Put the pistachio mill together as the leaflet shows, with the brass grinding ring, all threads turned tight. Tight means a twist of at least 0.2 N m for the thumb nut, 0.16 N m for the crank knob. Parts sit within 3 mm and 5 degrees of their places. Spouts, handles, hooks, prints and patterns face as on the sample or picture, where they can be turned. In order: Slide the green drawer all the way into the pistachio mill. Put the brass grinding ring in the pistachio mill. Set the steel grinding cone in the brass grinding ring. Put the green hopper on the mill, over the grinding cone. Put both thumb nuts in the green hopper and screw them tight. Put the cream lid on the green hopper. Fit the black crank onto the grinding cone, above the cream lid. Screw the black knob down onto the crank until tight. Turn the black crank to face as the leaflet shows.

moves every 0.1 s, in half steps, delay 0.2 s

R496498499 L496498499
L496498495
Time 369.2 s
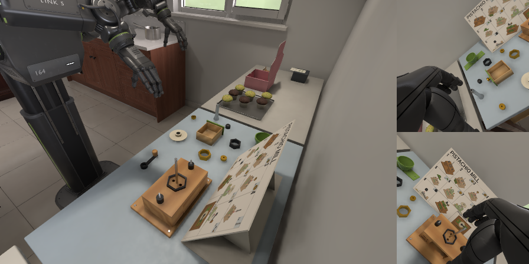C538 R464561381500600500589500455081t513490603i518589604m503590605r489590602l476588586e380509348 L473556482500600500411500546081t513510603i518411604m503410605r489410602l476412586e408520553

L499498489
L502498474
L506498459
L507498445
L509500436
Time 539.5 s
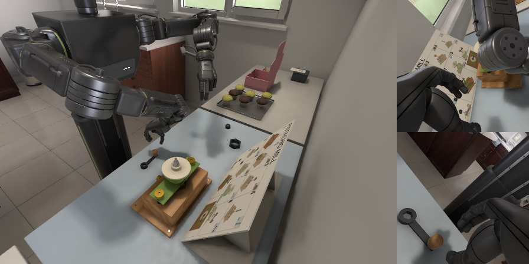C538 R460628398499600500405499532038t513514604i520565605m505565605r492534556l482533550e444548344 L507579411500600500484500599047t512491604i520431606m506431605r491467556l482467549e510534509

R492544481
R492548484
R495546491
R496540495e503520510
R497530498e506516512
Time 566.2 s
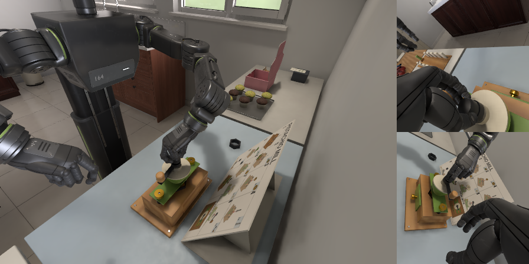C538 R441579310499600501597500525038t512514604i520565605m506564605r491534555l482533550e348539320 L487598346499600500590501543020t514477604i520445605m506445605r491464547l482465542e498549427

Lt498485496i499507498
Lt499487496i499506498m499506498
Lt500494499i500502499m500502499
L499496502500502500500t501500500i500499500m500499500
L498496503500500500500t500501500i500499500
L498498503500496500500t500501500i500498500m500498500
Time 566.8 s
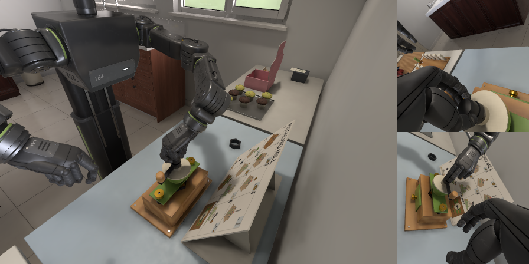C538 R441579311499600501597500525038t512514604i520565605m506564605r491534555l482533550e347539320 L487598346500600500591500542021t513479604i520446605m506445605r491464547l482465542e498549426

L492498501t499501500i500497500m500497500
L487500497500500500500t499504499i500494500m500494500r500500501l500500501
L481500495t499509499i500490500m500491500r500501503l500501503
L479500494t499508499i500492500l501503503
L482498497r500501504l500501503
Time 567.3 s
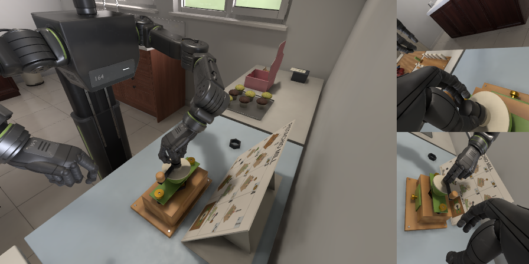C538 R441579311499600501597500525038t512514604i520565605m506564605r491534555l482533550e347539320 L486597345499600500590500543030t513483605i520441605m506441605r491464547l481465543e498549426

Ll501502503
Lr500502503
Lt499496500r500502503l501501502
Lt499495501m499500500r500501503
Lt499493501
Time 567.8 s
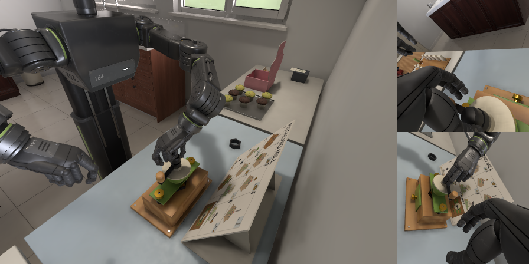C538 R441579311499600501597500525038t512514604i520565605m506564605r491534555l482533550e347539320 L484598344499600500591500542048t513494604i520433605m506433605r491466552l482468548e497549425

L499498502t499492500l500499501
L498500493t499491500
L495500484t499490500
L490498477l500500501
L483498477t498488499
L473498482t498486499
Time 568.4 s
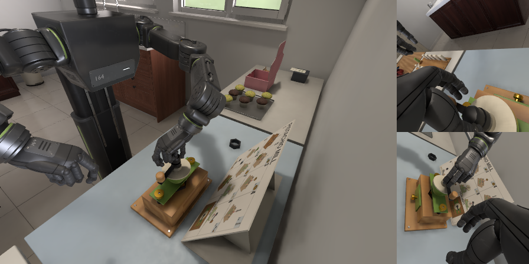C538 R441579311499600501597500525038t512514604i520565605m506564605r491534555l482533550e347539320 L484598343499600500591501542048t514494605i520433605m505433606r491467555l482467549e495549423

L466498491t501485499
L467498507t505487499
L471500518e516494515
L482500527t503500500e523496523
L492500529t501506501
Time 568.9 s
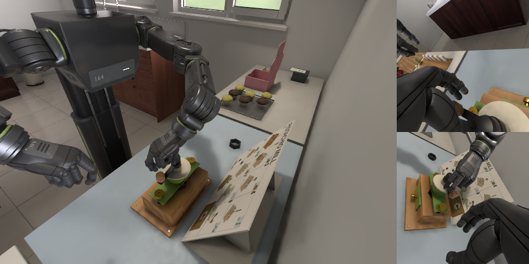C538 R441579310499600501597500525038t512514604i520565605m506564605r491534555l482533550e347539320 L480598339500600500591500542036t510482604i520433605m505433606r491467555l482467550e492549420

L502500530t500508501
L511500529t500509501
L522500524t501510501
L529500518t501512501
L535500504t499514501
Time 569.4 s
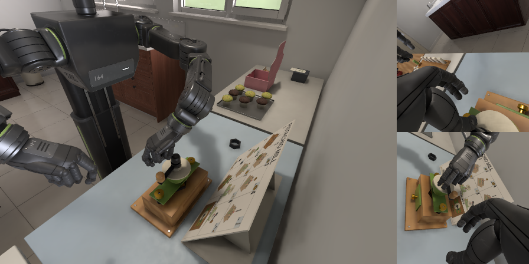C538 R441579310500600501597500525038t512514604i520565605m506564605r491534555l482533550e347539320 L478598344500600500591500542034t512480604i520433605m505433606r491467555l482467550e497548425

L533502493t496515501
L523502480t492514500
L512502474t491509499
L496500472t492502499
L484498478t495498500
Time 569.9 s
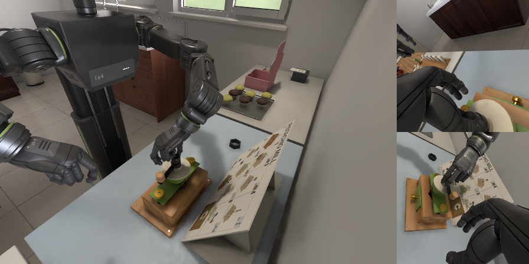C538 R441579311499600501597500526038t512514604i520565605m506564605r491534555l482533550e348539320 L483598345499600500591501542049t517494605i520433605m505433606r491467555l482467550e497549425

L477496487t497495500
L472496496t500493500
L472498506t502490501
L472498514t505488501
L476498524t508488501
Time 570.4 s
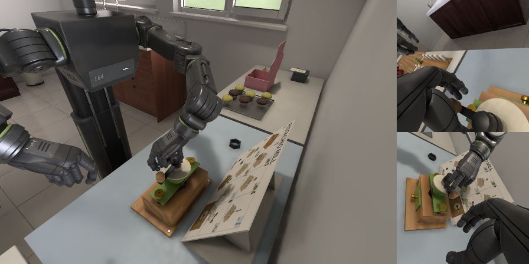C538 R441579311499600501597500525038t512514604i520565605m506564605r491534555l482533550e347539320 L481598340499600500591500542052t506498604i520433605m505433606r491467555l482467550e492549420

L485498532t512489501
L497500536t513494501e526498528
L511500534500498500500t511500501
L523502526t506503500
L527502514t503504500
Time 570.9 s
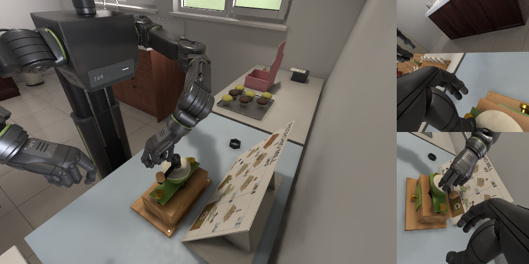C538 R440579310500600501597500525038t512514604i520565605m506564605r491534555l482533550e347539320 L477598343500600500591500541036t512482604i520433605m505433606r491467555l482467550e496549424

L527500501t500506500
L525500491t496507500
L519500482t494509501
L514500475t493509501
L502500471t490507501
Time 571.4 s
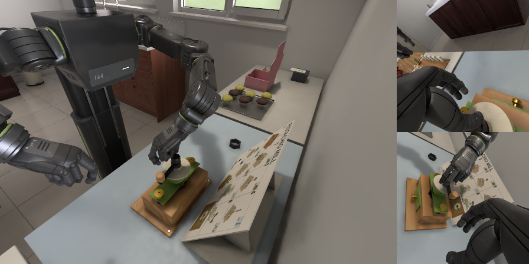C538 R441579311499600501597500525038t512514604i520565605m506564605r491534555l482533550e347538320 L482598345500600500591500542037t523483604i520433605m505433606r491467555l482467550e498549426

L489500471t488501500
L475498480t488495500
L466498491t487489499
L465496503t492486499
L468498515t498485500
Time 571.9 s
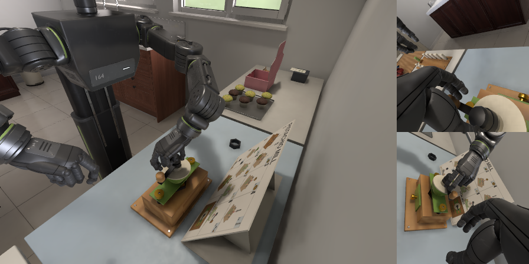C538 R441579310499600501597501525038t512514604i520565605m506564605r491534555l482533550e347538320 L483598340500600501591500542054t514500604i520433605m505433606r491467555l482467550e492549420

L478498526t504488500
L488498531t506492501
L500500533t507497501e526496525
L512500530t507501501
L522500524t507505501
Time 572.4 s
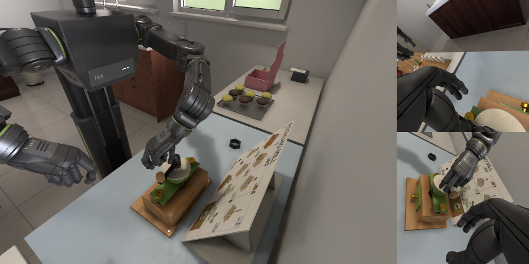C538 R441579310500600501597500525038t512514604i520565605m506564605r491534555l482533550e347538320 L477598342500600500591500542035t505481603i520433605m505433606r491467555l482467550e495549423

L529500515t505509501
L530500503t503512501
L531500493t500514501
L525500491t495517502
L516502492t492517501
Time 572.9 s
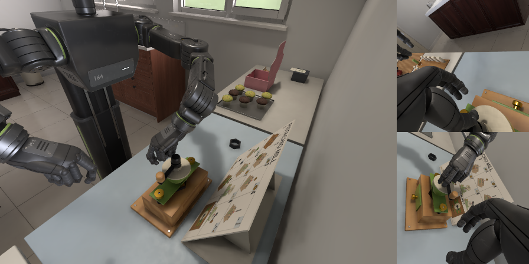C538 R440579311500600501597500525038t512514604i520565605m506564605r491534555l482533550e347539320 L480598346500600500591500542030t519476603i520433605m505433606r491467555l482467550e498548426

Lt491513501
Lt489506499
Lt491500499
Lt497494500
Lt500492500
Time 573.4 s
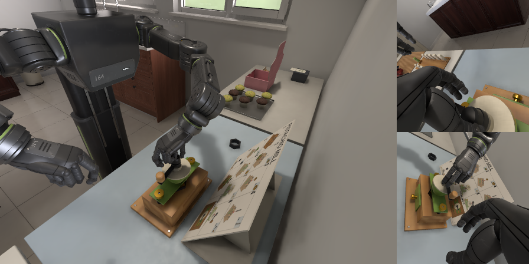C538 R441580310499600501597500525038t512514604i520565605m506564605r491534555l482533550e348539320 L484599344500600500591500542050t514496605i520433605m505433606r491467555l482467550e496549425

Lt502491501
Lt502490500
L499498504t502498500i500501500m500501500
L505498506t502494500i500503500m500503499
L513498510t502487499i500506499m500506498r500499498l501500498
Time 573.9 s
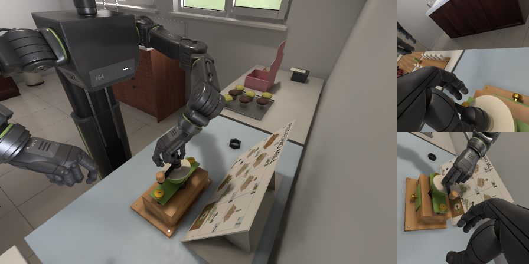C538 R441579311499600501597500525038t512514604i520565605m506564605r491534555l482533550e347539320 L484598344500600500591500542047t511493605i520433605m505433606r491467555l482467550e497549425

L517496513t502480498i499509499m500509498r500500497
L519496512500480500500t502481497i499507499l501500498
L513496510500438500500t502481496i499509498m500509498r500500498l501500498e545488553
L505496506501396498500t501502501i501495501m500495502r500500502l500500501e560470577
L499494504498370499500t501506501r500500502e558436575
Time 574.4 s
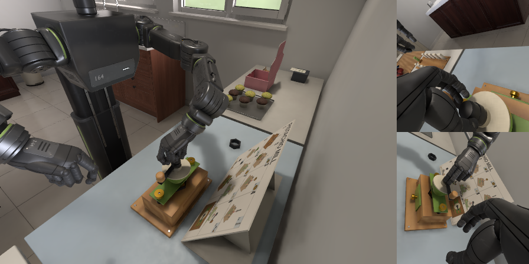C538 R441579310499600501597500525038t512514604i520565605m506564605r491534555l482533550e347539320 L487598345500600500590500544028t512482604i519442604m505442603r492466553l483467548e498549426

L496494505497364500500t502508501i501492501m500492502
L496496505495368504500t500504500i500497500r500500502l500500501
L496498505495376504500t500501500m500499500l500500501e495410504
L496498505495374504500i500501500e489452491
L498496503496370502500t500499500
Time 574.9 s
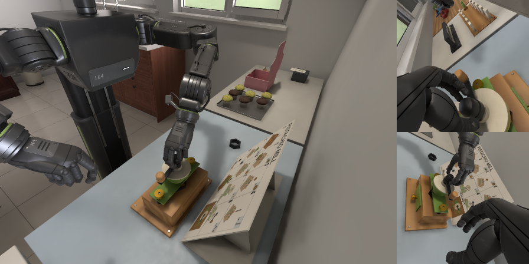C538 R441579311499600501597500525038t512514604i520565605m506564605r491534555l482533550e347539320 L488598346502600502531497595036t513485604i520436605m505437605r492467555l482467549e507536438

L502494501494398501500
L501492498493436499500
hold
hold
hold
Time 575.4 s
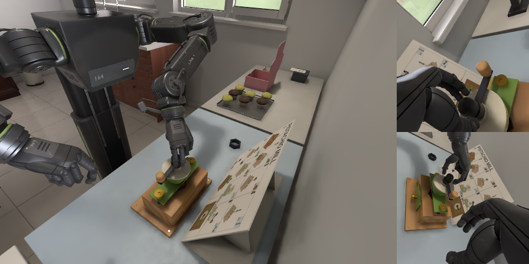C538 R441579311499600501597500525038t512514604i520565605m506564605r491534555l482533550e347539320 L488598346499600501459499591035t513485604i520437605m505437605r492467556l482467550e504530435

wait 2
L499500504500498500500t500498500i500502500m500502500
L499500504500496500500t500495500i500505500m500505500
L499500504500498500500m500505500
L500500503500502500500t500496500i500505500m500505500
L500498503500506500500t500496500i500505500m500505500
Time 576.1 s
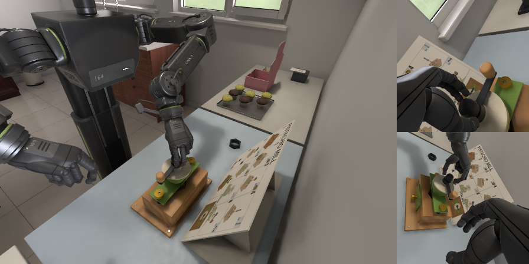C538 R441579311499600501597500525038t512514604i520565605m506564605r491534555l482533550e347539320 L488598346500600500454500589031t513483604i520439605m505439605r492467556l482467550e504530434

L500498503500514500500i500505500m500505500
L499498502500542500500t500501500i500501500m500503500
L498500503500574500500t500493498i499503499m500503498r500500499
L498500503500598500500t500485496i499506498m500506497r500500498l500500498
L499498504499608502500t501480494i499508497m500508496r500500497l501500498
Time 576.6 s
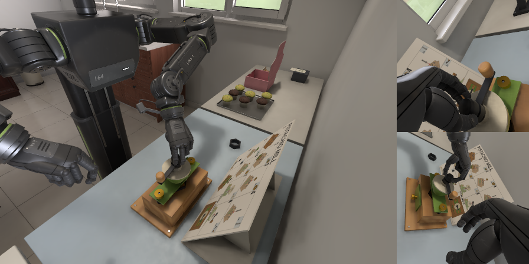C538 R441579311499600501597500525038t512514604i520565605m506564605r491534555l482533550e347539320 L488598346500600500461500592023t513480605i520444606m505444606r492467556l482467550e504530435

L500496503497612500500t500482495m500509497
L499496502497614500500i499509498m500510497r500500498l501499498
L499496502496616502500r500500498
L498498503496618502500r500500498l500500498
L498498503498618503500e449554435
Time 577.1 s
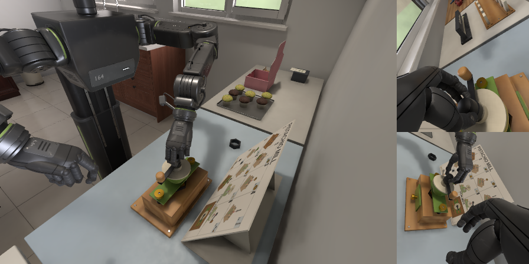C538 R441579311499600501597500525038t512514604i520565605m506564605r491534555l482533550e347539320 L487598346500600502530498595019t514477604i520446605m505445605r492467553l483467548e507539439

L496498505498612503500t498482494r500500498l500500498e437524418
L496498505498582503500
hold
Lt497482494r500499498l500499499
hold
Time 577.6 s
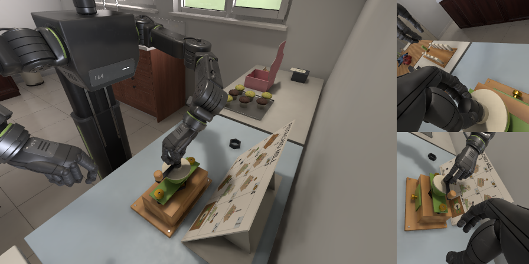C538 R441579311499600501597500525038t512514604i520565605m506564605r491534555l482533550e347539320 L487598346500600500586500550019t515477604i521446605m505446605r492467550l482467545e500548428

L498498503501504498500
Lt497488496i499505498m500506497r500499499l500499499
Lt498487496
L498496503t498484495i499506498m500507497
Lt498487497i499505499m500506498
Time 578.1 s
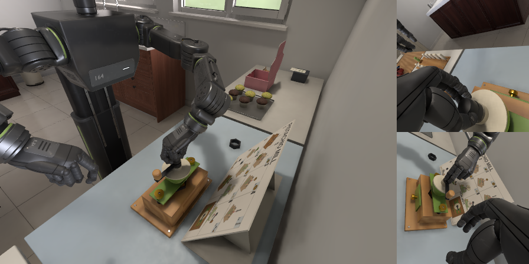C538 R441579311499600501597500525038t512514604i520565605m506564605r491534555l482533550e347539320 L487598346499600500591501542019t514478604i520446605m505446605r492466548l482466544e498549426

L498496503500502500500t499496499i500502499m500502499
Lt500501500i500499500m500499500
L498498503500500500500t500501500m500499500
L499498504500488500500t500501500i500498500m500498500
L500498503501454498500t499502500i500497500m500497500
L500498503501418498500t499505500i500493500m500493500r500500501l500500501e551482562
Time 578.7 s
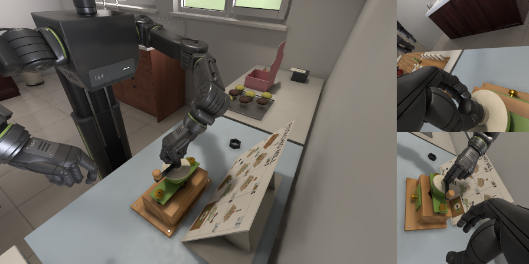C538 R441579311499600501597500525038t512514604i520565605m506564605r491534555l482533550e347539320 L487598346500600500591500541023t514480604i521445605m505444605r492465547l482465543e497548426

L500498503500392500500r500502503l500502502
Re504500498 L499496504497380500500t499502500r500501505l500502505e545432563
L498496506496378502500i499498500l500501503
L496496505496382502500t499499500r500501503
L496496505495410504500r500500502l501500501
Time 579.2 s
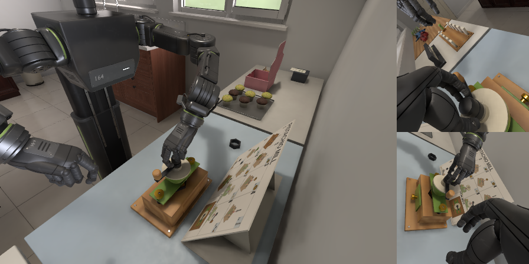C538 R441579311499600501597500525038t512514604i520565605m506564605r491534555l482533550e347539320 L488598345502600502558498581035t514485605i521438605m505438605r492467550l482467545e506544436

Lr500500503l501500503
hold
L500498503499490502500
hold
hold
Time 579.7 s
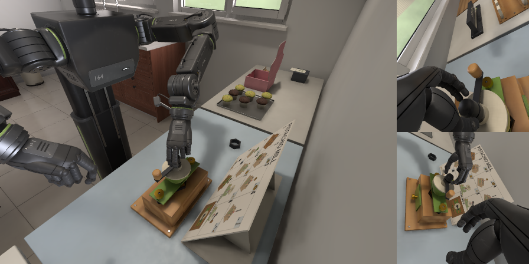C538 R441579310499600501597500525038t512514604i520565605m506564605r491534555l482533550e347539320 L487598346500600500507500600034t513484605i520438605m505437605r492467555l482467549e506528438

hold
L498500503500498500500t500498500i500501500m500502500
L499500504500496500500t500495500i500504500m500505500
L499500504500498500500t500495500m500505500
L499500504500502500500t500495500i500504500m500505500
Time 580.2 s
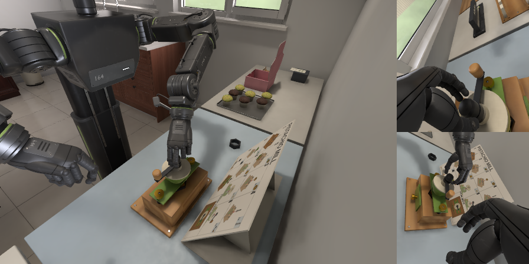C538 R441579311499600501597500525038t512514604i520565605m506564605r491534555l482533550e347539320 L487598346500600500505500600034t513484605i520438605m505438605r492467556l482467550e506528438

L498498503500508500500t500496500i500504500m500505500
L499498502500514500500t500501500i500504500m500505500
L499498502500536500500i500504501m500500499
L498500503500562500500t500495499i500501500m500502499
L499500504500582500500t501486497i500502499m500505498r500499498l500500499
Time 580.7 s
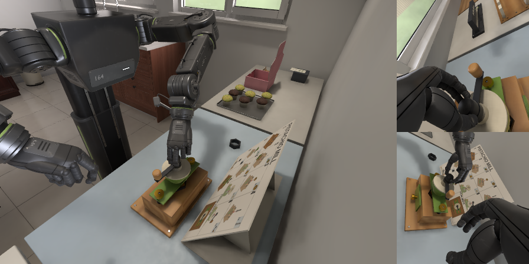C538 R441579311499600501597500525038t512514604i520565605m506564605r491534555l482533550e347539320 L487598346500600500508500600024t513480605i520444605m505444606r492467556l482467550e506529438

L501498506499592502500t501481495i499506497m500509497r500500497l500500498
L499498504499596502500t500479493i499508497m500510496
L498498503498596503500t499481494r500500498l500500498
L498498503499596502500t498482494r500500498l501500498
L496496505499592502500r500500498
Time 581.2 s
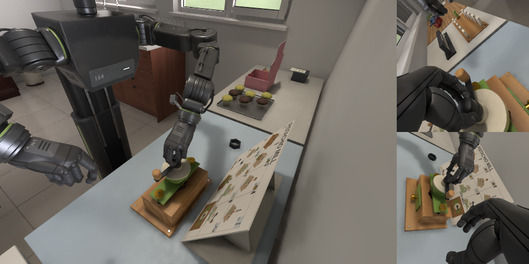C538 R441579311499600501597500525038t512514604i520565605m506564605r491534555l482533550e347539320 L488598346501600501555499584019t515477604i520445605m506445605r492466553l482467548e506543437

L496496505499568502500r500500498l500500498
L495496504499540502500
Lt497482494r500500498l500500498
hold
hold
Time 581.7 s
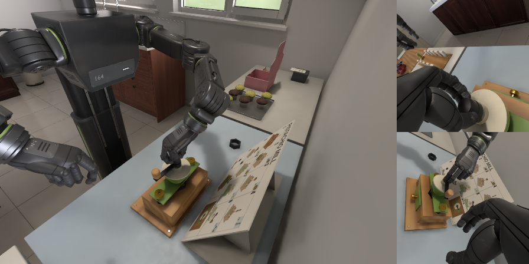C538 R441579310499600501597500525038t512514604i520565605m506564605r491534555l482533550e347539320 L487598346499600500590501545019t515477604i520446605m506445605r492466550l482467545e499549427

Li499506498r499499499l500499499
Lt499486496i499504499m499507498r500499499
L498496503501502498500t499495499i500501500m500502499r501500500l501500500
Lt500501500i500499500m500499500r500501501l500501501
L499496502501500498500t500501500i500499500m501499500e493490492
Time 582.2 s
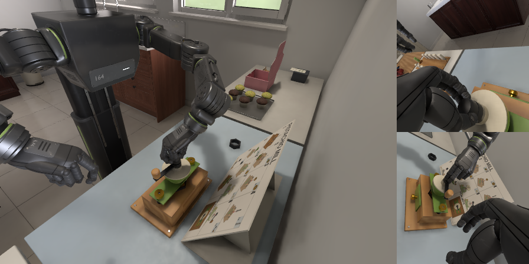C538 R441579311499600501597500525038t512514604i520565605m506564605r491534555l482533550e347539320 L487598346499600500591501542020t514478604i520446605m505445605r492466548l482466544e498549426

L499498502500488500500t500501500i500498500m500498500
L500498503498454499500t500501500i500497500m500497500
L502498504500418497500t499504499i500494500m500494500r500500501
L500498503498390499500r500500502l500500501e556458571
L499498504499378502500t499502500m500496500r500499504
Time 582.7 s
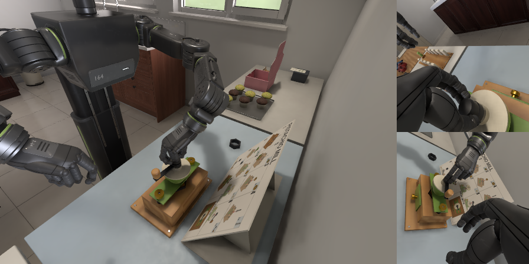C538 R441579310499600501597500525038t512514604i520565605m506564605r491534555l482533550e347539320 L487598346500600501585500552027t514482605i520443605m506442605r492467549l482467545e499548427

L498496503496378502500i500498500l500500503
L496496505496382502500r500499503
L495496504495412504500r500500502l500500503
L496496505496448505500r500500502
L498498503498476503500
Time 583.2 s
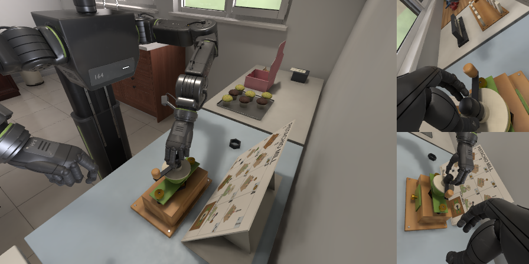C538 R441579311499600501597500525038t512514604i520565605m506564605r491534555l482533550e347538320 L488598346502600501521498598034t513484605i520438605m506437605r492466554l482467548e507535438

L500498503i500500501l501500501
hold
hold
hold
L498498503500498500500t499498500i500503500m499501500
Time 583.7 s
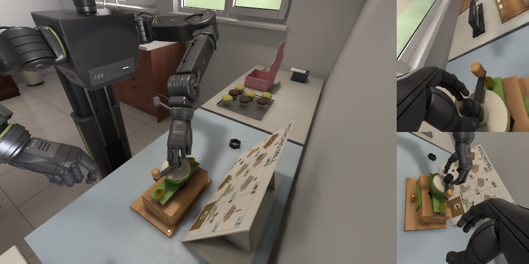C538 R441579311499600501597500525038t512514604i520565605m506564605r491534555l482533550e347538320 L488598346500600500506500600034t513484605i520438606m506437605r492466555l482467550e506529438

L499498504500496500500t499495500i500506500m499505500
L499500504500498500500i500506500m500505500
L499500504500502500500t500495500i500507500m500505500
L498498503500506500500t500495500i500507500m500505500
L499498502500514500500t500501500i500502499m500505500
L499498504500536500500t500498500i500504499m500501500
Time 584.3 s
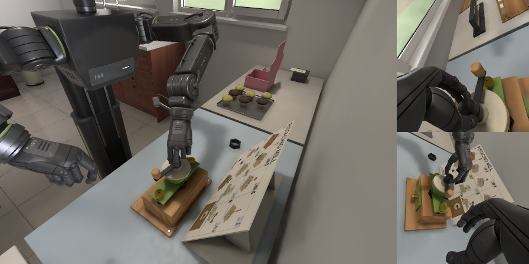C538 R441579311499600501597500525038t512514604i520565605m506564605r491534555l482533550e347538320 L487598346500600500505500600024t512480605i520444606m505443605r492466555l482467550e506528438

L499500504500562500500t501490498i499507498m500502499r500500499
L499498504499582502500t501482495i499510497m500505497r500500497l500500498
L499498504499592502500t501481494i498510497m500507497
L499498504499596502500t500481494i498511497m500508497
L498498503497596500500t500481494r500500498l500500498
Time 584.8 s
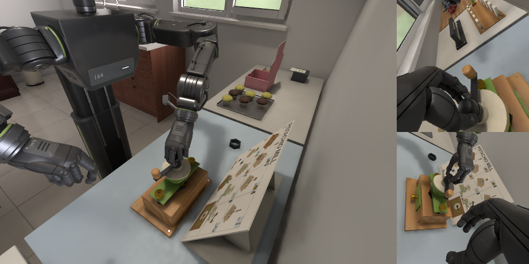C538 R441579311499600501597500525038t512514604i520565605m506564605r491534555l482533550e347538320 L487598346500600501537499593020t514478605i520446606m505445605r492466554l482467549e507536438

L498498503497596500500i498512496r500500498e454538439
L498498503499592502500r500500498l501500498
L498498503499568502500
L498498503499540502500t499481494r500500498l500499498
hold
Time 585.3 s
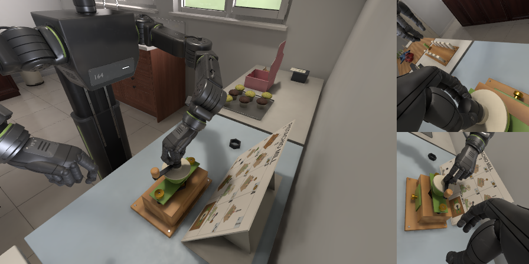C538 R441579311499600501597500525038t512514604i520565605m506564605r491534555l482533550e347538320 L487598346500600501585500553019t514478604i520447606m505445605r492466551l483467546e501547430

hold
Li499511497r499499498l500499499
hold
Lt499485496i499508498m500505498r500500499
L498496503500502500500t500495499i499502499m500502499r500500501
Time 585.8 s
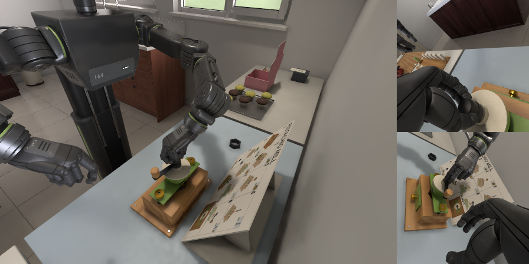C538 R441579311499600501597500525038t512514604i520565605m506564605r491534555l482533550e347538320 L487598346499600500591501542019t514478605i520447606m505445605r492466548l482465544e498548426

L498496503500504500500t500501500i499499500m500499500l500501501
L498498503500500500500t500501500i499498500m500499500r500500501
L499498504498488499500t500501500i500498500m500498500
L500498503500454497500t500501500i500498500m500497500
L500498503501418498500t500504499i500493499m500494500r500501501e551478562
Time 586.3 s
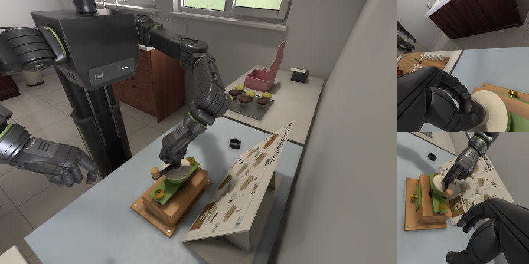C538 R441579310499600501597500525038t512514604i520565605m506564605r491534555l482533550e347538320 L487598346499600500591501542024t514481605i520445606m505444605r492466549l482466544e497548425

L500498503500392500500t499505499i500493499r500500502l500500501
L499496504497378500500t499503500r500500502
L499498504496378502500t499500500i500498500r500499504l501501504e525404540
L496496505496382502500r500500503e503394512
L496496505496412505500r500500503l500501503
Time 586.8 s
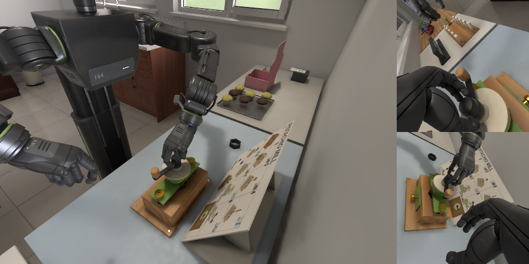C538 R441579311499600501597500525038t512514604i520565605m506564605r491534555l482533550e347538320 L488598346502600502551498586035t513485604i520437605m505438605r492466551l482466545e506543436

L498496503496446505500
Lr500500502l500500501
hold
hold
L498498503l500500501
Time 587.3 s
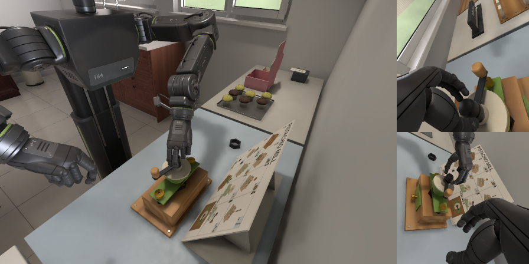C538 R441579310499600501597500525038t512514604i520565605m506564605r491534555l482533550e347538320 L488598346500600500506500600034t513484604i520437605m505438605r492466555l482467549e506529438

hold
hold
L498498503500498500500t500499500i500501500m500501500
L499500504500496500500t500495500i500504500m500504500
L499500504500498500500i500504500
